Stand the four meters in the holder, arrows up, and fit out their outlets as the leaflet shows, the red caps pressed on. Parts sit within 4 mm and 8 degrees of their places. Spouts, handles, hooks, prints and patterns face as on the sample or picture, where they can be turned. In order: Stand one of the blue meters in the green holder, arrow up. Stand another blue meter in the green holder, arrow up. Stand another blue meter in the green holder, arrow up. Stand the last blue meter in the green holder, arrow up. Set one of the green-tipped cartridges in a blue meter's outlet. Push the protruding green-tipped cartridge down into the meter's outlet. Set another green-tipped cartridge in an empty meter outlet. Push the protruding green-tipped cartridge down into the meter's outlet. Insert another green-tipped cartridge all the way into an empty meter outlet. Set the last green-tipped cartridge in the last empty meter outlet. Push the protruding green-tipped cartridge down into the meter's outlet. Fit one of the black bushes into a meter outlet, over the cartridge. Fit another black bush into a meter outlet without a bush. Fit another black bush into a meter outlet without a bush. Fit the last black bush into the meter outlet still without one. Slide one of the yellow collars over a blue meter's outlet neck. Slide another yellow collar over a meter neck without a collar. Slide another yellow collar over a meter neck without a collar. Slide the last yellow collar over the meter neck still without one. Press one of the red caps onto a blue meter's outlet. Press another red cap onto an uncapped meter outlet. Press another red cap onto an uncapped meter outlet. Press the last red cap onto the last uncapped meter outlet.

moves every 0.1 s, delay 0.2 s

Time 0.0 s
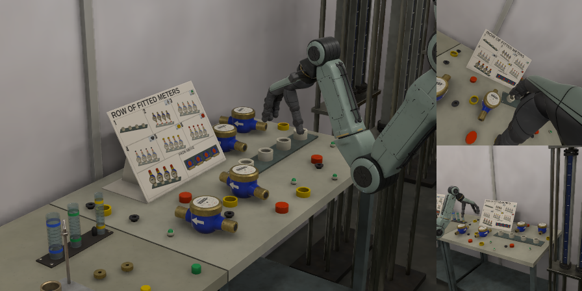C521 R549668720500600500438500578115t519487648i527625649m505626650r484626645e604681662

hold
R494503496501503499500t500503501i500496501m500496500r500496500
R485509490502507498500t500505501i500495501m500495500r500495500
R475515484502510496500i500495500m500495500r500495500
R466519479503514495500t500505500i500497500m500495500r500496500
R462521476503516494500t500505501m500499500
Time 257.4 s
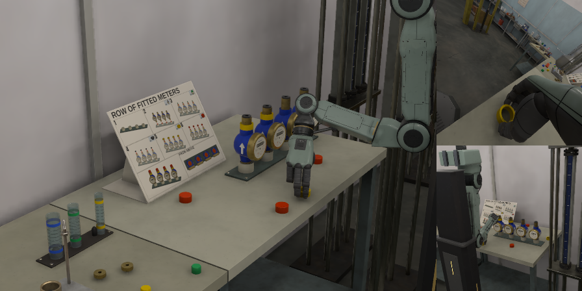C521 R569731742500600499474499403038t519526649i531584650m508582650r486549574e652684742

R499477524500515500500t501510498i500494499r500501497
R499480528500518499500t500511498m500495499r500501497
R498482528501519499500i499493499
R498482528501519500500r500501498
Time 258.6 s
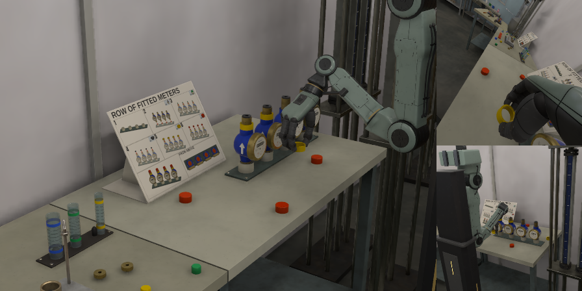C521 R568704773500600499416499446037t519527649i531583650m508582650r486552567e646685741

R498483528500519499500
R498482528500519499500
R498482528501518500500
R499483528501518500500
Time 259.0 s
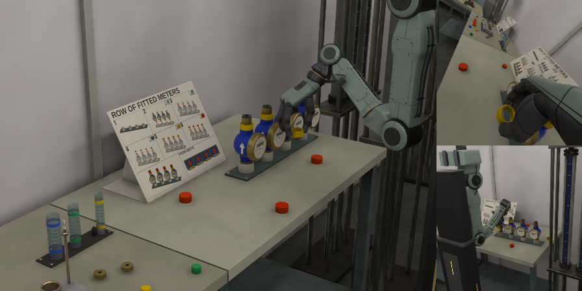C521 R567696786500600499404500472037t519527649i531583650m508582650r486552567e642685745

R499482528501518500500
R498483528501518500500
R498484528501519500500
R498484528500519500500
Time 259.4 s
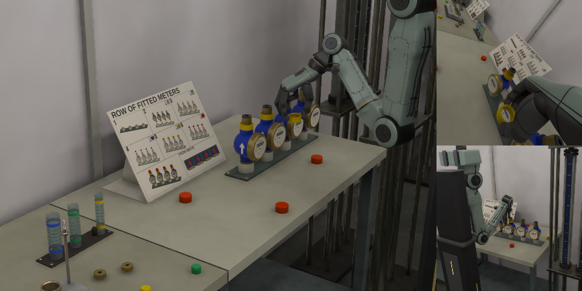C521 R566688799500600500400500500037t519527649i531583650m508582650r486552567e637685751

R497485529500518500500
R497487530501518499500
R497488531501518499500
R496489531501519500500
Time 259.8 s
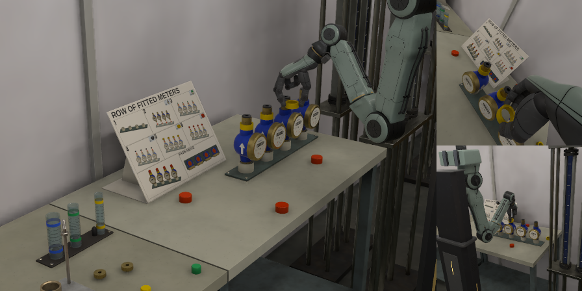C521 R565681812500600499404500529037t519527649i531583650m508582650r486552567e632684759

R496491531501519500500
R496494531501518499500
R495497530501516499500
R496506522501512500500
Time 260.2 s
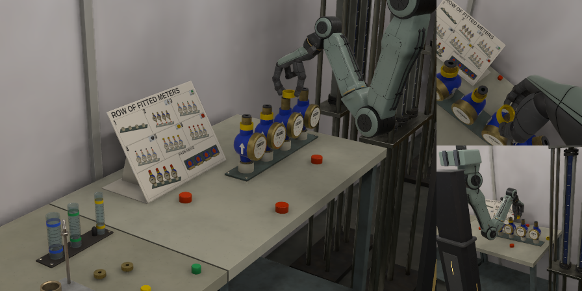C521 R564676826500600500417500555037t519527649i531583650m508582650r486552567e626682767

R498514513501508500500
R500511505
hold
hold
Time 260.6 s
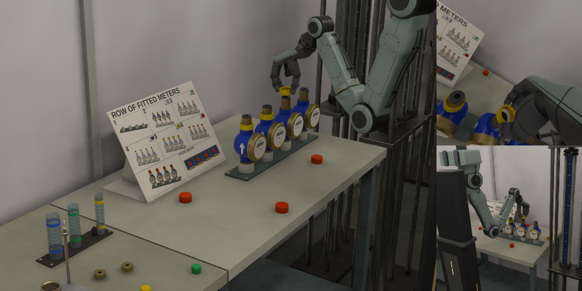C521 R562678836501600500429501571037t519527649i531583650m508582650r486552567e623681770

hold
hold
Rt502511498
hold
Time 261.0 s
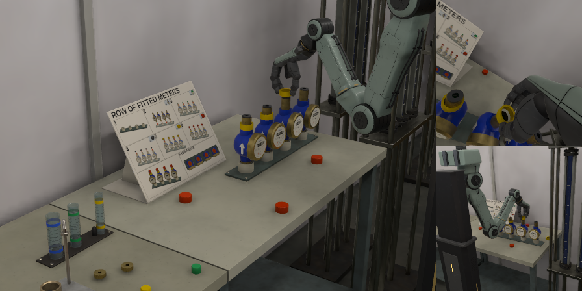C521 R562679836501600500429500571037t519527649i531583650m508582650r486552567e624681769

hold
R500502500
R501504500
R501505499
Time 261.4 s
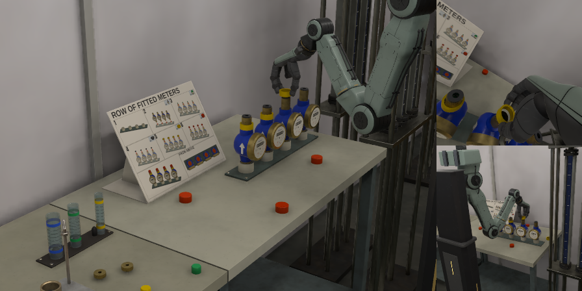C521 R562679836501600501429500571037t520527649i531583650m508582650r486552567e624681769

R500505499
R500507500
R500510500
R500513500
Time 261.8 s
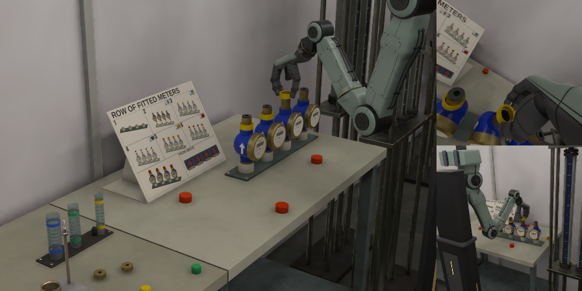C521 R563681836501600500429501571037t520527649i531583650m508582650r486552567e625682768

R500514500
R500513500
R500512500t501508499i500495499m500497499
R500510500t500503500i500498500m500499500
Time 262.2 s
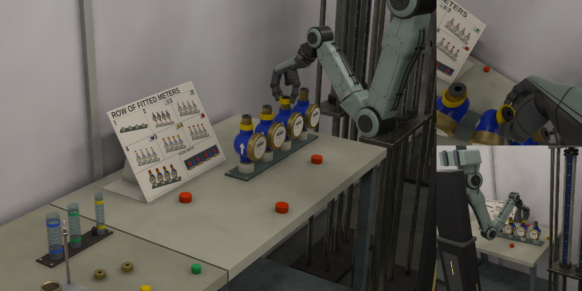C521 R563687836501600500429501571037t520527649i531583650m508582650r486552567e627683765

R500508500t500499500i500501500m500501500
hold
Ri500501500m500501500
Rt500499500i500501500m500501500
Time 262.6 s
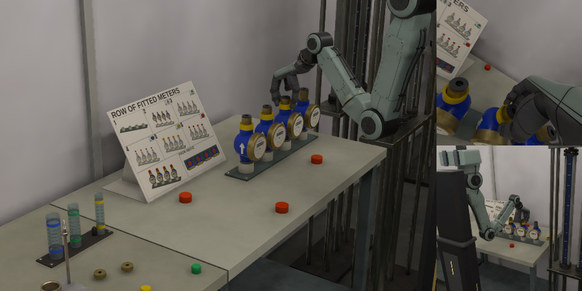C521 R563691836501600500429501571039t520525649i531584651m508583650r486552567e629683762

Rt500497500i500503500m500503500
Rt500493500i499508500m500508500r500499503
Rt500495500i499506500r500499506
Rt500498500r500499506
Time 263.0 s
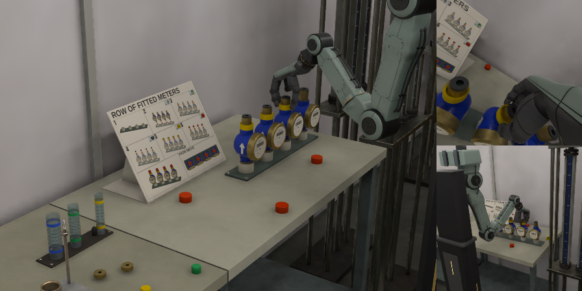C521 R563691836501600500429500571042t519524649i531586651m508584650r486552567e629683762

Rt500501500r500499507
Rr500499506
Rr500498505
hold
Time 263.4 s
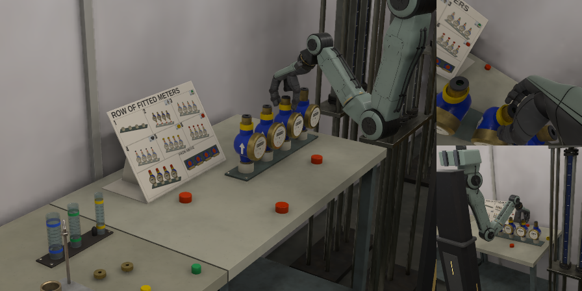C521 R563691836501600500429500571053t519520649i530592651m508591650r486550574e629683762

hold
R500487500
R499473501
R499463506500498500500
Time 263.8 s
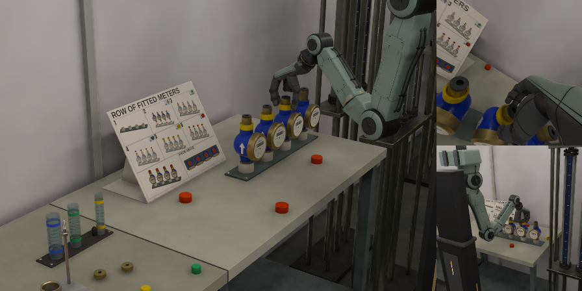C521 R563691836501600500429500571052t519520649i530592651m508591650r486548579e629683762

R499460513500495500500t500499500i500501500m500501500
R498466528500491500500t500498500i500502500m500503500
R498476541499486499500
R499488548499484499500
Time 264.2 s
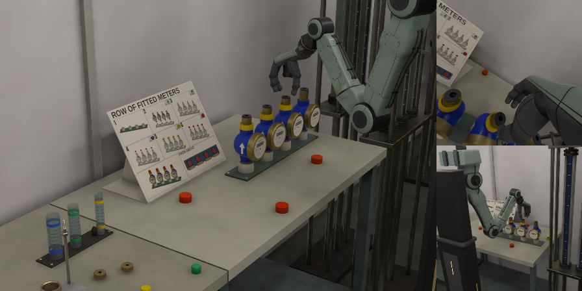C521 R562676839501600501427500568053t519520649i530592651m508592650r486548579e622680772

R500500548500484500500
R502515544500485501500
R504528538500486501500
R505537533501488501500
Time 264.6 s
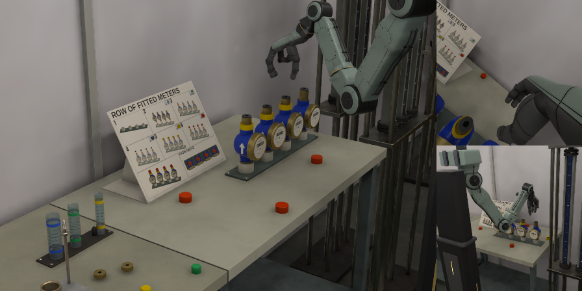C521 R562671859502600500413501549056t519519649i530594651m508594650r486548579e618671792

R505542530501489501500
R505544527501490501500
R505545525501491501500
R505545524501492500500
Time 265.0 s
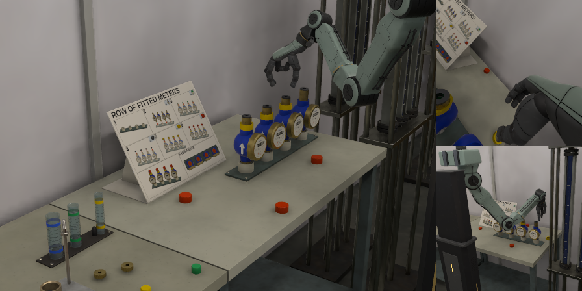C521 R563685874501600500405501531057t519519649i530594651m508594650r486548579e621668799

R505543523501492500500
R504541521501492500500
R504540519501493500500
R503536513501495501500
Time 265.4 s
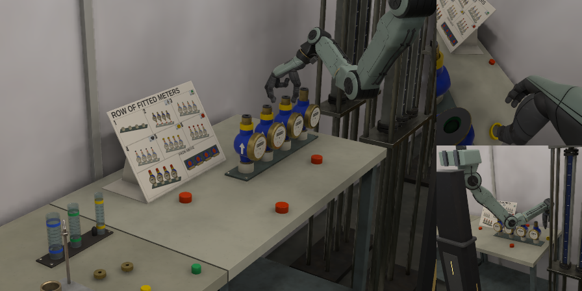C521 R566704886500600500401501517057t519519649i530594651m508594650r486548579e622664806

R502530507501497500500
R501521503
hold
hold
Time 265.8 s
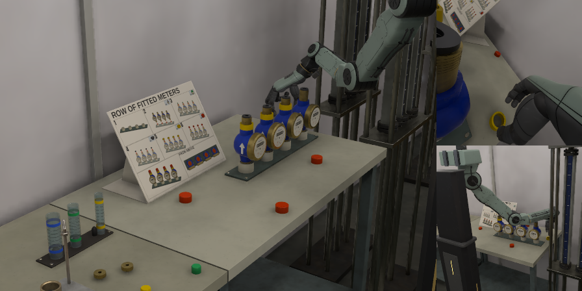C521 R567720892500600499400500509057t519519649i530594651m508594650r486548579e622659812

hold
hold
hold
hold
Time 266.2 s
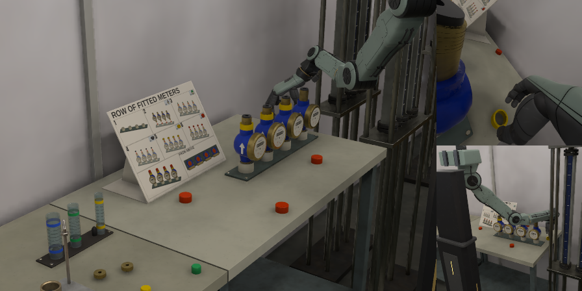C521 R567722892500600500400500509057t519519649i530594651m508594650r486548579e622659812

hold
R500510500
R500520500499500501500t500503500i500497500m500497500
R500521499t500506500i500494500m500494500
R500517500i500493500
R500510500t500505500i500493500m500494500
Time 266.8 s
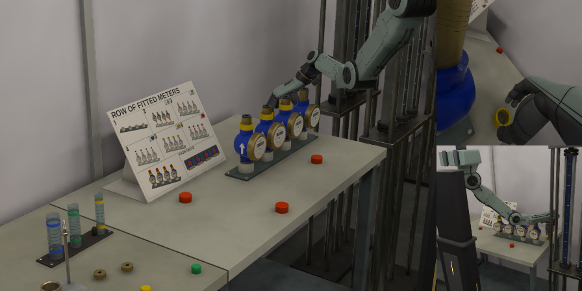C521 R567726892500600500400500509056t519519649i530593651m508594650r486548579e622658813

Rt500504500i500493500m500494500
R500499500501500500500t500504500i500493500m500494500
Rt500499500i500498499m500494500
Rm500494500
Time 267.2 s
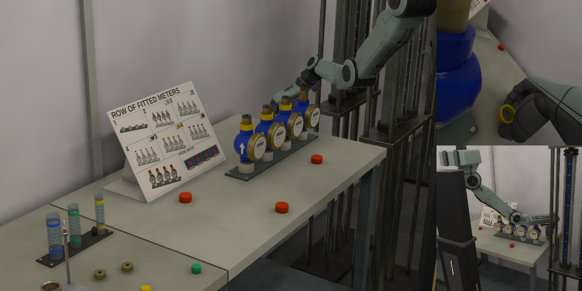C521 R567731892500600499400500509041t519525649i530585651m508586650r486548579e621657814

Rt500505499i500495499m500499499
Rt501511498i500493499m500499498r500501498
Rt501511498r500500496
Rm500498499
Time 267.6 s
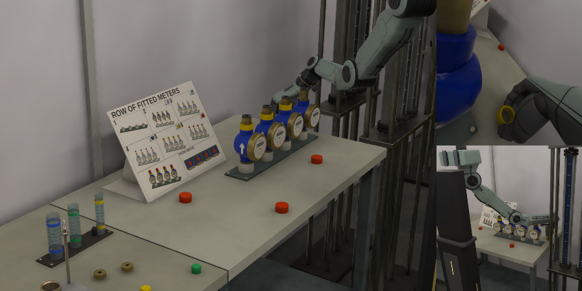C521 R567731892500600500400500509040t519523649i531582650m508581651r486548579e621658814

Rr500500497
R500498499r500500497
R500488499
R501477498500501500500t501510499i499493499m500497500r500501497
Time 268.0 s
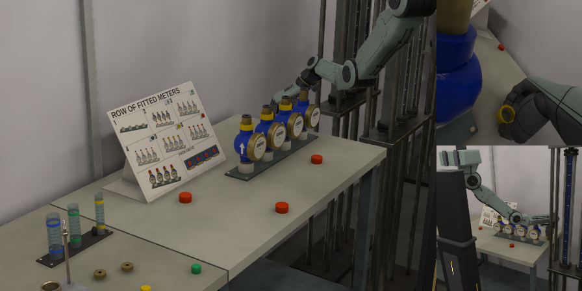C521 R567731892500600500400500509038t519525649i531582650m508582649r486548575e621658814

R503469495500503500500r500501497
R504465491500505500500t501511498i499492498m500496499r500501497
R505462488499507500500t501512498r500501497
R506460486499508500500
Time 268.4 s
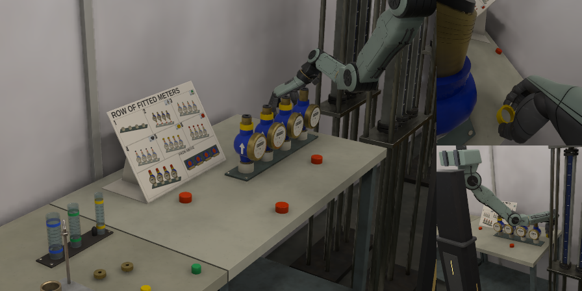C521 R568722891499600500401499511038t519525649i531582651m508582650r486549571e623661810

R507458485499509500500t502512498r500501498
R508456484499509500500r500502499
R508454483500509500500
R508455482500510500500
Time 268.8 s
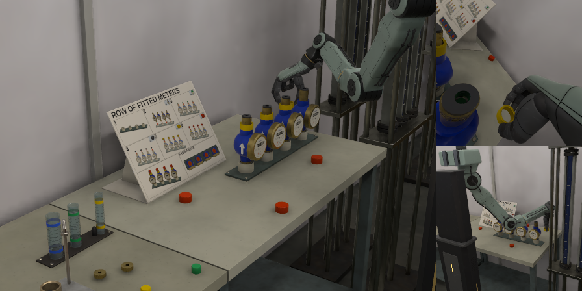C521 R570704885499600500403499523038t519525649i531581650m508582650r486550568e625667803

R509456479499511501500
R511459476499511501500
R513467471500512501500
R515482464500514502500
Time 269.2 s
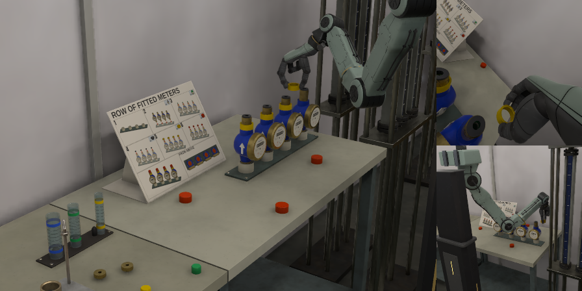C521 R574684877498600501407498538038t519525649i531581650m508582650r486552568e626670798

R515498466500512502500
R510510478499507501500
R504514490499503500500
R501509498
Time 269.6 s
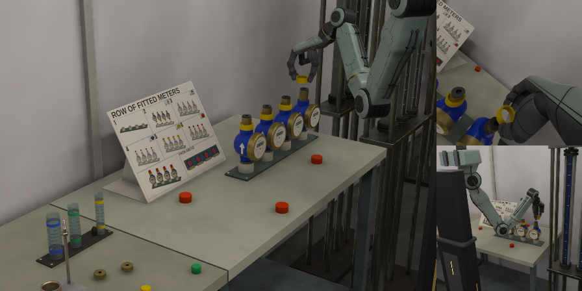C521 R580675863495600503417494555038t519525649i531581650m508582650r486552568e629676787

R500503500
hold
hold
hold
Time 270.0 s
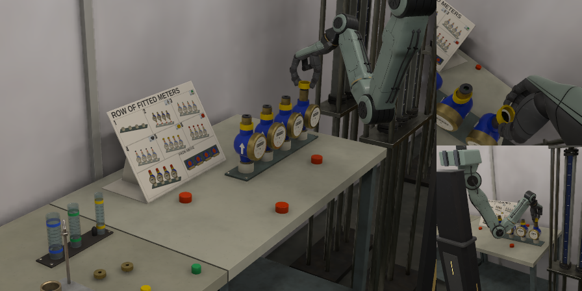C521 R581679860495600503418494557038t519525649i531581650m508582650r486552568e631678782

hold
hold
R500501501499500500500
R501503502
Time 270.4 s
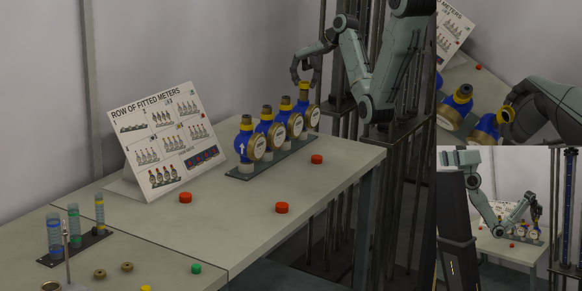C521 R581679860495600503418495557038t519525649i531581650m508582650r486552568e630678782

R501504503499500501500t503512498i498491498
R500504502498500501500
R500504501
R500505501
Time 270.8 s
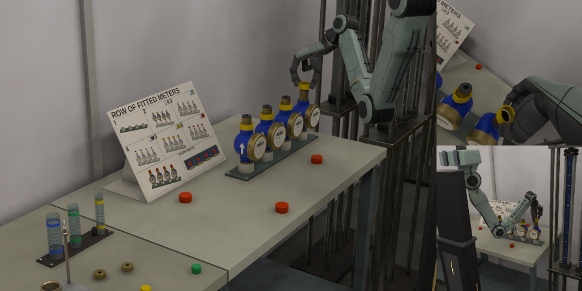C521 R582680861495600501418495557038t520525649i531581650m508582650r486552568e631678783

R500506500
R500506500
R499505500
R499504500
